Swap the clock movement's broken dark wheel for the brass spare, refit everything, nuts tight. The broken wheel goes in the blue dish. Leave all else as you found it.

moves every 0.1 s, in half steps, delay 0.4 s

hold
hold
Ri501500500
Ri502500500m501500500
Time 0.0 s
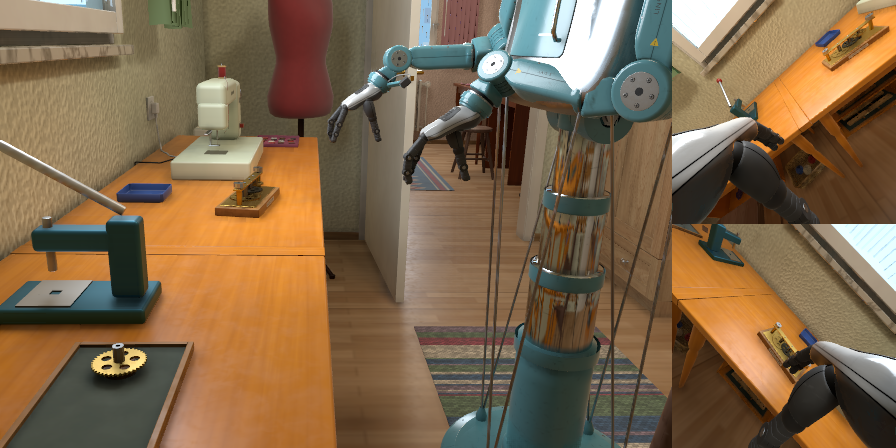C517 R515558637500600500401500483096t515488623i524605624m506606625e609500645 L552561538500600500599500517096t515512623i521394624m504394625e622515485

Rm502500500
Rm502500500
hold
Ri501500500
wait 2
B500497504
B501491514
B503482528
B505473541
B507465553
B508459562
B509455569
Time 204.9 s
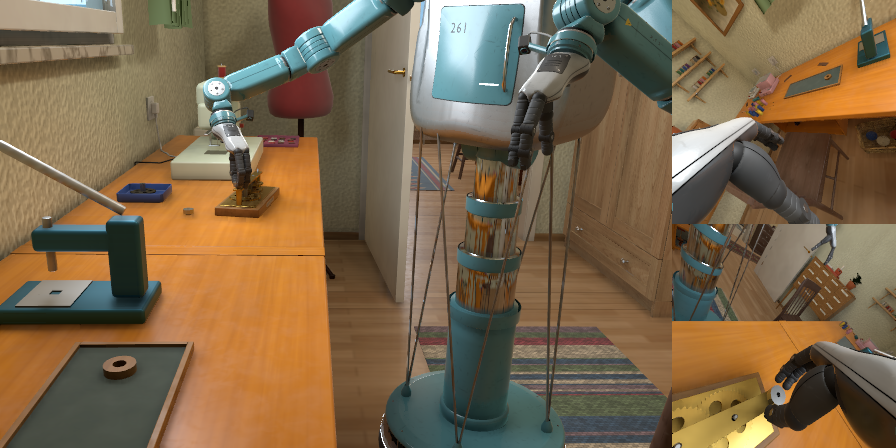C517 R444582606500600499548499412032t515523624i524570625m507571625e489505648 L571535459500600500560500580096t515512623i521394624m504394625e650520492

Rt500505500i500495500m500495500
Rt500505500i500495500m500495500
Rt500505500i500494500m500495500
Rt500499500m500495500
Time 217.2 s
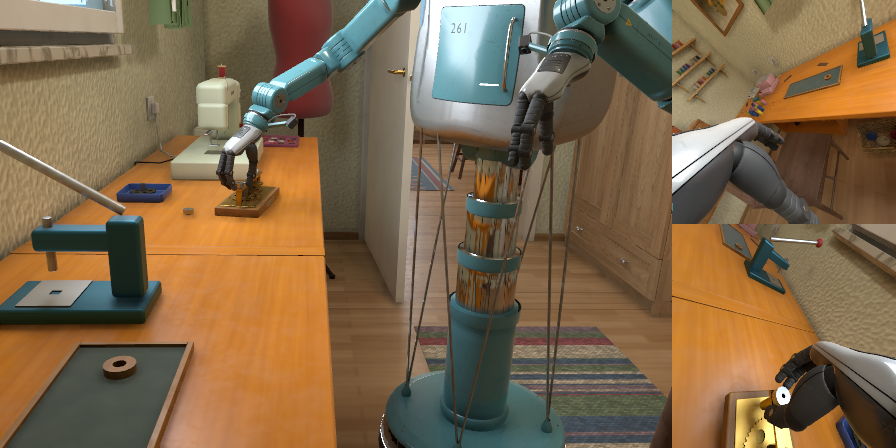C517 R445582606500600501436501423033t515523624i524570625m506571626e503501672 L571535459500600500560500580096t515512623i521394624m504394625e649520492

hold
R497500501500498500500
R499500502
hold
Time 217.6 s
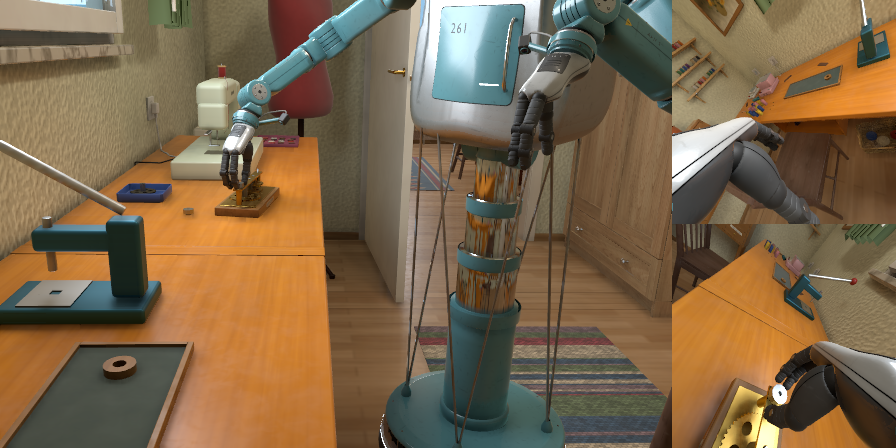C517 R444582606500600500464500407033t515523624i524570625m506571626e498499669 L571535459500600500560500580096t515512623i521394624m504394625e649520492

Rt500502500i500501501m500498500
Rt500505500i500497501m500494500
Rt500505500i500496500
Rt500505500i500494500m500494500
Rt500504500i500494500m500494500
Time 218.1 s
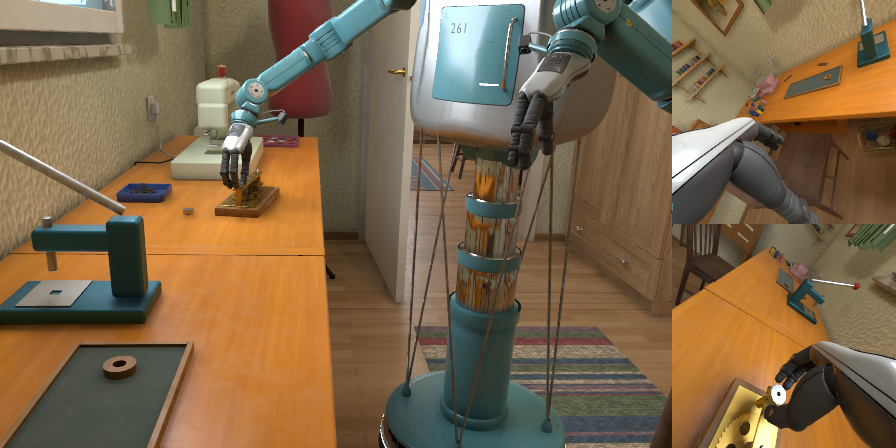C517 R444582607500600500465500406033t515523624i524570625m506571626e498499669 L571535459500600500560500580096t515512623i521394624m504394625e649520492

Rt500504500i500495500m500494500
Rt500499500i500494500m500499499
Rt500503499i500498499m500497498
Rt501511497i499495498m500494497
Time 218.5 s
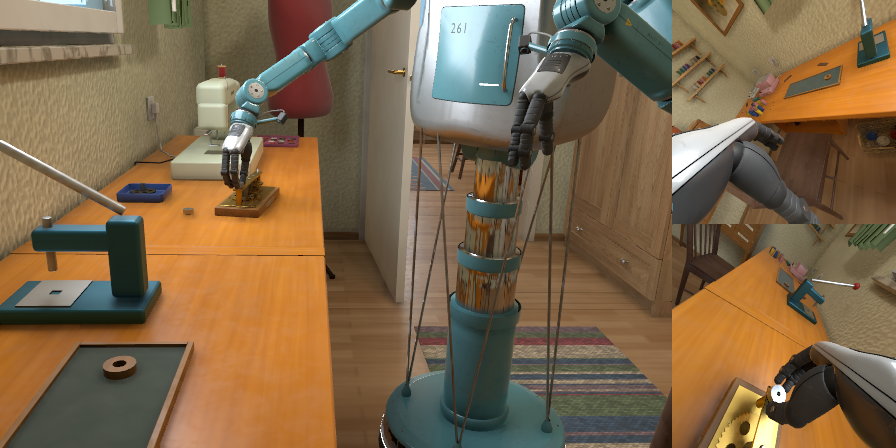C517 R444582607500600500465500406022t515528624i524566626m506564626e498499669 L571535459500600500560500580096t515512623i521394624m504394625e649520492

Rt502517495i498493497m500491497
hold
R500500500500516500500t501515496i499493498
R500500500500540500500m499492497e505490513
R503500499500554500500e521506516
R503500497498558499500t501516496e543538511
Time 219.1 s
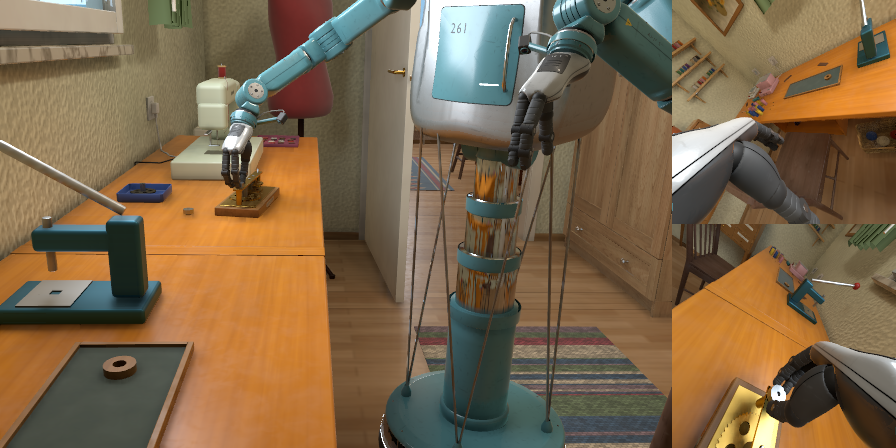C517 R444582607500600500465500406018t515529624i524563625m507562626e498499669 L571535459500600500560500580096t515512623i521394624m504394625e649520492

R502502496498566499500t502517495i498493498m500491496
R500500500500578500500t504519494i498492498m500490496e575588483
R500500500502588501500t505521493i498492497m500489495
R499500502502600501500
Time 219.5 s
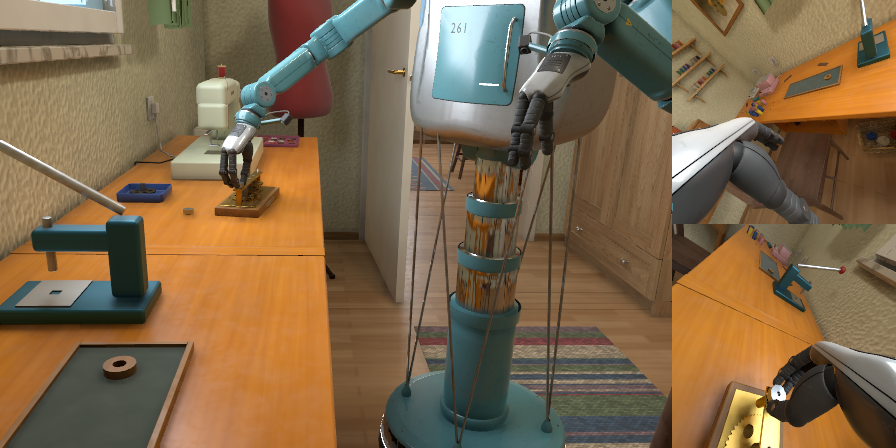C517 R444582606500600500441500420018t514529624i524562625m506562626e502501672 L571535459500600500560500580096t515512623i521394624m504394625e650520492

R498500499500610500500i499491497
R498500499500614500500t503521493
R498500499502612501500
R499500497502596501500e502536392
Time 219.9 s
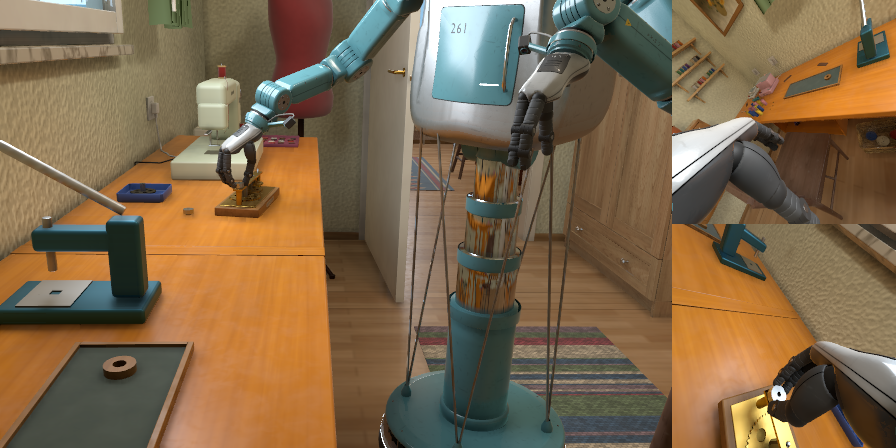C517 R444582607501600500407501464017t515529624i523562625m507562626e517520665 L571535459500600500560500580096t515512623i521394624m504394625e649520492

R499500497502578501500
R499500497502570501500
R498500499501568498500
R498500499501568498500
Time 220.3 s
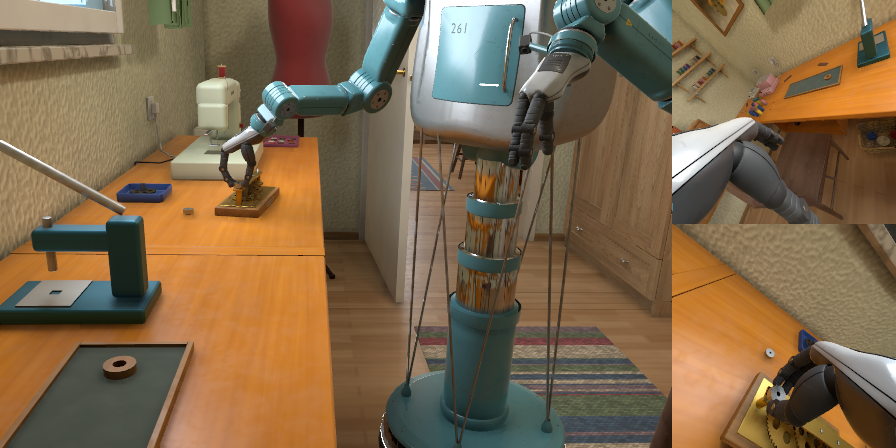C517 R444582607500600499408500540017t515529624i524562625m507561625e524532642 L571535459500600500560500580096t515512623i521394624m504394625e649520492

R499500497501568498500e464486438
R499500497500568500500
R498500499500566500500
R498498499501568498500
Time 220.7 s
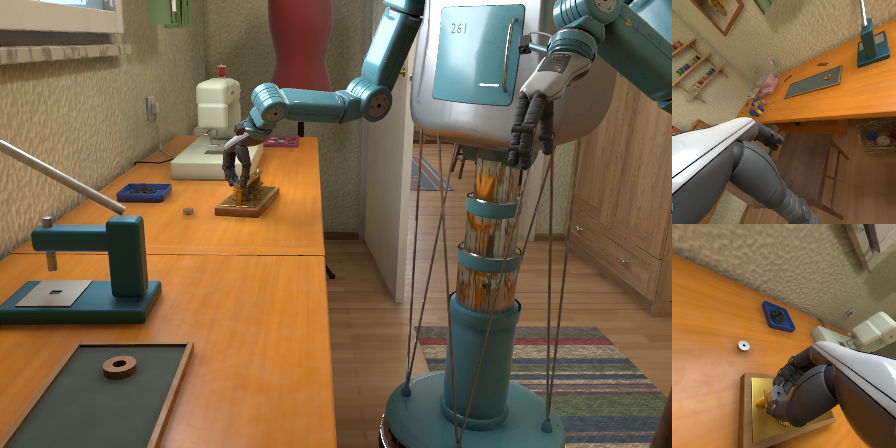C517 R444582607500600500439500579017t515529624i524561625m507561625e520533626 L571535459500600500560500580096t515512623i521394624m504394625e649520492

R498498499501568498500
R499500497500568500500
R501498498500562500500t505515496i499495498m499492497
R501498498499538497500t503504499i500499499m500497499
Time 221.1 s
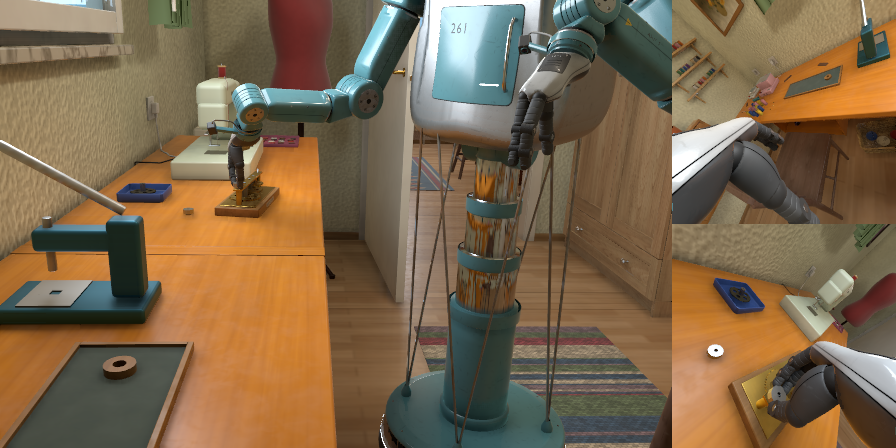C517 R444582607499600500483500598017t513529624i524561625m507561625e512529614 L571535459500600500560500580096t515512623i521394624m504394625e649520492

R501500498499514497500t502499500i500501500m500500499
Rt502498500i500502500m500500499
Rt502498500i500502500m500501499
Rt502498500i500503500m500502500
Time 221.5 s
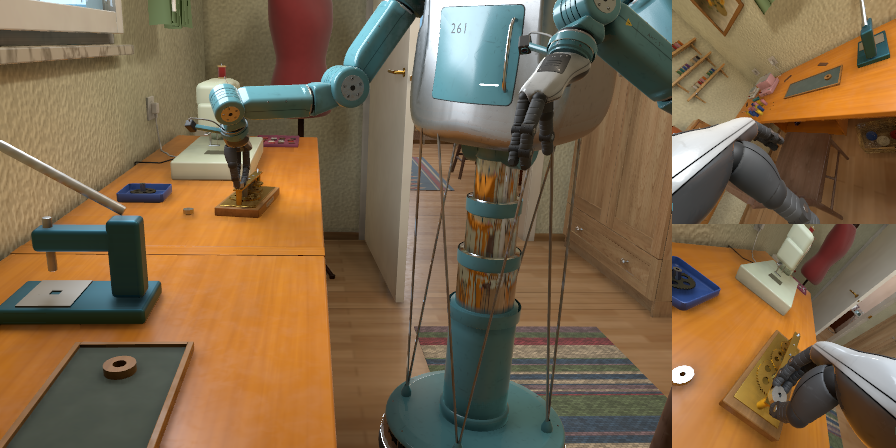C517 R444582607499600500527500596017t511529624i524561625m507563626e504522606 L571535459500600500560500580096t515512623i521394624m504394625e649520492

Rt502494500i500507500m500507500
Rt502496500i499507500m499507500
Rt502498500m499505500
Rm499501500
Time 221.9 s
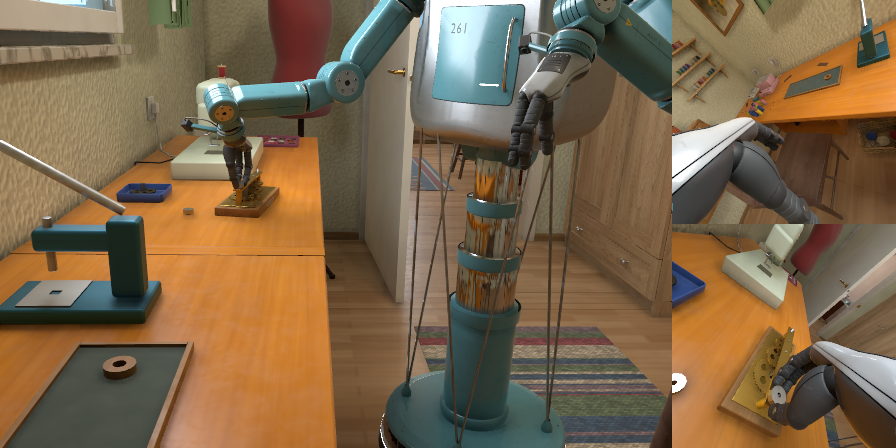C517 R444582607500600500529500596023t512526624i525563625m507565625e504522606 L571535459500600500560500580096t515512623i521394624m504394625e649520492

hold
hold
R497470501500498500500
R494446499500490500500t501497500i500503500m500503500
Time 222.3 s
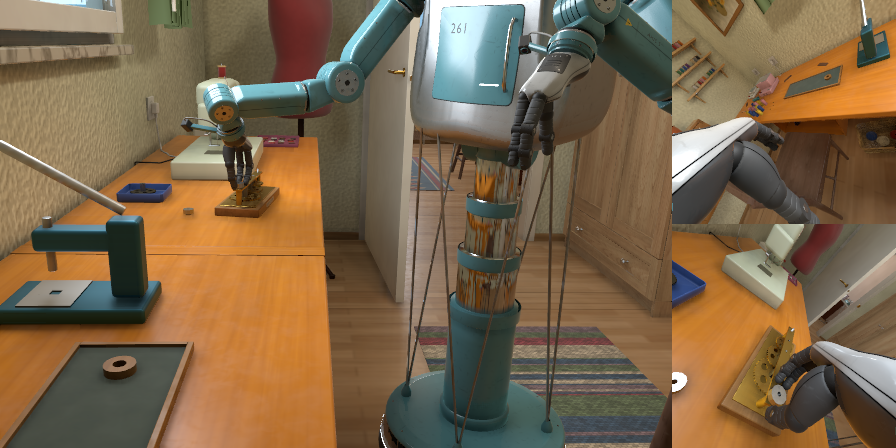C517 R444582607500600500529500596033t514523624i524571625m506571625e504522606 L571535459500600500560500580096t515512623i521394624m504394625e649520492

R478454499500462500500
R464478497500434500500
R455494497500420500500e509516548
R456498496500418500500e508516556
R455500497500418500500
